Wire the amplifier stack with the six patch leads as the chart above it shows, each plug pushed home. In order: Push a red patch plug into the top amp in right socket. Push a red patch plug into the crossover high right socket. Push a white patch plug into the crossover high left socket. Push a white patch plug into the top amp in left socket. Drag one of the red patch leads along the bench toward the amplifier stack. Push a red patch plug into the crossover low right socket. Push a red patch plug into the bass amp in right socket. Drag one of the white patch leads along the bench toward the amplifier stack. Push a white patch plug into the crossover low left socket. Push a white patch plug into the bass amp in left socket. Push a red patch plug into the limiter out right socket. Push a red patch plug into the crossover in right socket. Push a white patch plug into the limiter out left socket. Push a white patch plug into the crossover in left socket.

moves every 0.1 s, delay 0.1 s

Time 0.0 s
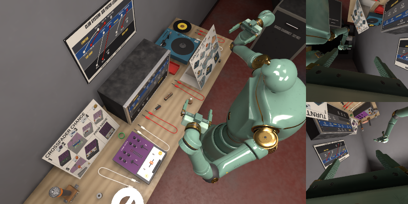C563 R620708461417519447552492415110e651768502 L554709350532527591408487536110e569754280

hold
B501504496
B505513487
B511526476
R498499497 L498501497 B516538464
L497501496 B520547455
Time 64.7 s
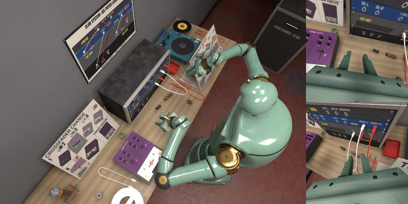C563 R558766436430571496495500600024e659742471 L504779353447576536556500583036e514753266

R537512491501482499500 L477507459500498500500
R537517491501481499500 L481505466500498500500
R537522492500481499500 L486503475
R537527493500482498500 L492501487
R536530494501482498500 L497500496
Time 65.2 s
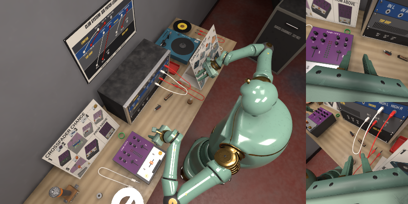C563 R577776431436572474462499593024e683736465 L495781338446576535554500584036e522749248

R536532493501482498500
R536532493501482498500
R535535493501482498500
R533538494501483498500
R525543494501487499500
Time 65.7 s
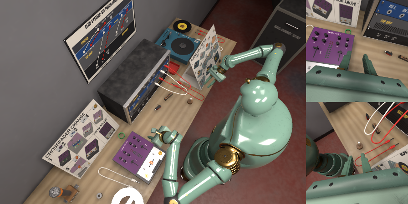C563 R597796427450574455433500574024e693731459 L495781338446576535554500584036e522749248

R516546495501491499500
R507540496501495499500
R502529497
R500516498
hold
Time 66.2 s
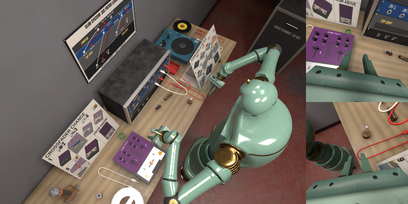C563 R600812425453574452429500570024e689736461 L495781338446576535554500584036e522749248

hold
hold
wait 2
R500499501
hold
R500500501
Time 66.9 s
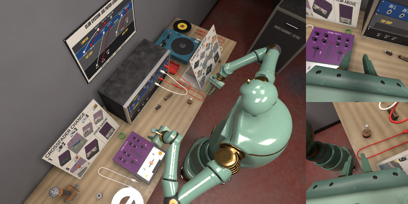C563 R600812426453574452429500570024e689736461 L495781338446576535554500584036e522749248

hold
hold
R496506495500499500497
R491513490500499500493
R487521486
R487525486
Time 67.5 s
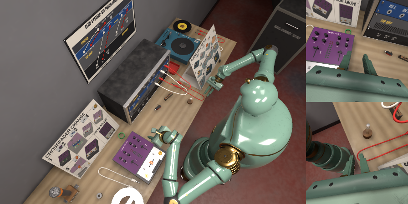C563 R596817422454574452428500569017e684742463 L495781338446576535554500584036e522749248

R491523490
R496518495
R499510498
R500503500
hold
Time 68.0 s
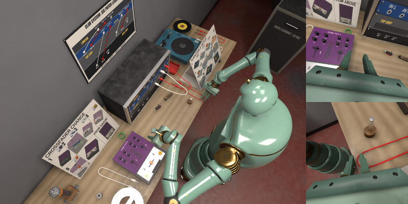C563 R594825420453574452428500569017e680748464 L495781338446576535554500584036e522749248

hold
R500500500
R500502500
R500503500e496500501
R501504500e497499501
R500504500
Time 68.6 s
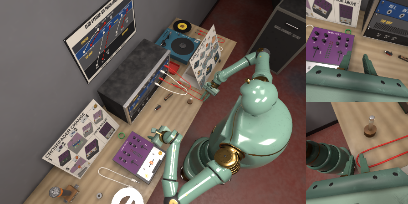C563 R594826420453574452428500569017e679748465 L495781338446576535554500584036e522748248

R500500500
hold
hold
hold
hold
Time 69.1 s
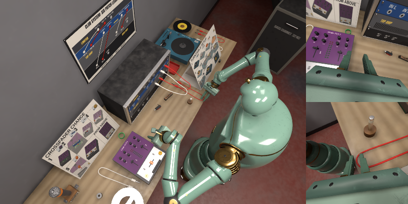C563 R594826420453574452428500569017e679748465 L495781338446576535554500584036e522748248

hold
R501500500500500500483
hold
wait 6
R501500499
hold
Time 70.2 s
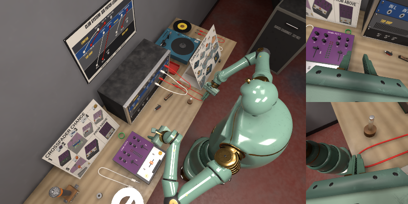C563 R594826420453574452428500570003e679748465 L495781338446576535554500584036e522748248

hold
hold
R501487500499499500500
R502473500498498501500
R503462501498496502500
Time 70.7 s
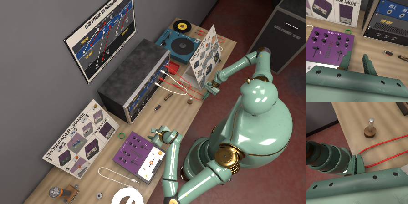C563 R594821420454574451427500569003e681745464 L495781338446576535554500584036e522748248

R503457501498496502500
R502455500498496502500
R502454500497496502500
R502454500497496502500
R501454499497496503500
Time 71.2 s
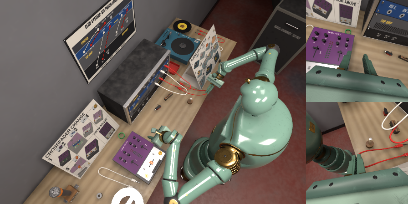C563 R596797420455570445423500564003e688735462 L495781338446576535554500584036e522748248

R501454499496497503500
R501454499496498502500
R501455499496498502500
R500454498496498503500
R499454498497499503500
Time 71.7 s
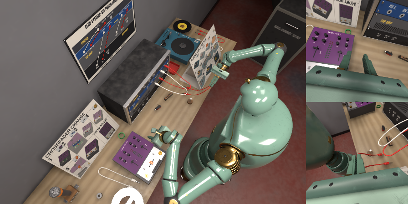C563 R596771420454564439420500560003e693730458 L495781338446576535554500584036e522748248

R499454497497499502500
R499454497
R498455497498500501500
R496455495498501501500
R495456493
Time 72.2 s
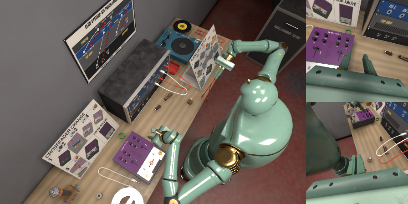C563 R595747418452562438421500561003e692729459 L495781338446576535554500584036e522748248

R489460487499501501500
R483467479
R477480472e453509521
R473490467499499500500e448504518
R471496465
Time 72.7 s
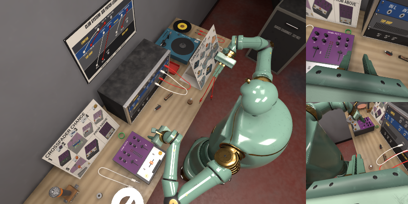C563 R584735405453562437420500560003e670733469 L495781338446576535554500584036e522749248

R470499466
R468501468
R466501471
R464501475499502501500
R462502477499504501500
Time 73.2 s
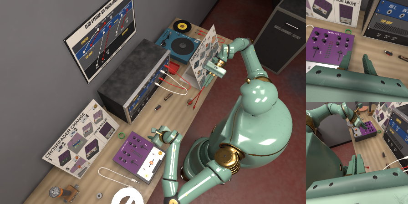C563 R568735391452562438421500561002e641733471 L495781338446576535554500584036e522748248

R460502481500504501500
R458503484500505500500
R457503486500506500500
R457503487500506501500
R458504488500506501500
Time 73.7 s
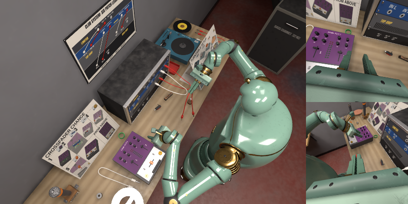C563 R546737382447562442426501568002e618731464 L495781338446576535554500584036e522748248

R457504488500506501500
R457503487500506501500
R457503488500507501500
R457504488500507501500
R458504488500506501500
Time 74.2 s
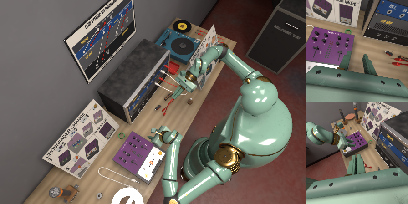C563 R521739374440562449435500576002e601729454 L495781338446576535554500584036e522748248

R463504490500505500500
R472503493500504500500
R484501497500503501500
R495501500
hold
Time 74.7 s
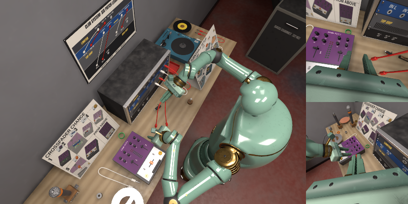C563 R510739371438562452439500579002e593729446 L495781338446576535554500584036e522748248

hold
hold
hold
hold
hold
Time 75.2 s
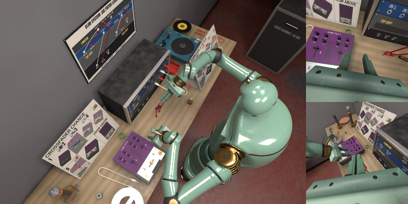C563 R511740371438562452439500579002e593729446 L495781338446576535554500584036e522748248

hold
hold
hold
hold
hold
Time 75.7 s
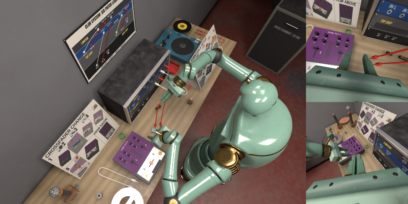C563 R510740371438562452439500579002e593729446 L495781338446576535554500584036e522748248

hold
hold
hold
hold
hold
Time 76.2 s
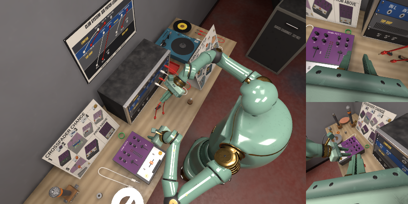C563 R510740371438562452439500579002e593729446 L495781338446576535554500584036e522748248

hold
hold
hold
hold
hold
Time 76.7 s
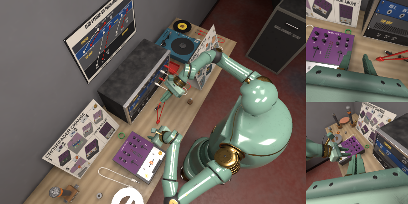C563 R510740371438562452439500579002e593729446 L495781338446576535554500584036e522748248

hold
hold
hold
hold
hold
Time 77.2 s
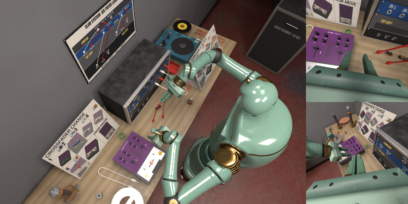C563 R510740371438562452439500579002e593729446 L495781338446576535554500584036e522748248

hold
hold
hold
hold
hold
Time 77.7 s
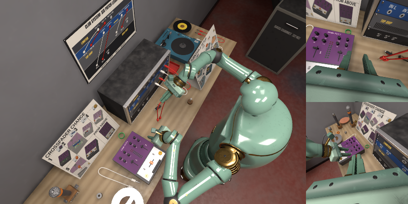C563 R510740371438562452439500579002e593729446 L495781338446576535554500584036e522748248

hold
hold
hold
hold
hold
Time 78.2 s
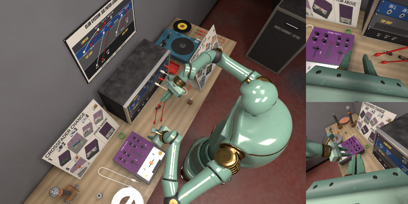C563 R510740371438562452439500579002e593729446 L495781338446576535554500584036e522748248

hold
hold
hold
hold
hold
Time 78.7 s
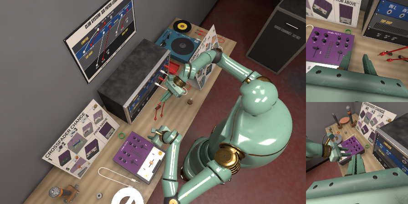C563 R510740371438562452439500579002e593729446 L495781338446576535554500584036e522748248

hold
hold
hold
hold
hold
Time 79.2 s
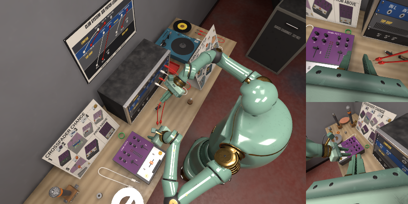C563 R510740371438562452439500579002e593729446 L495781338446576535554500584036e522748248

hold
hold
hold
hold
hold
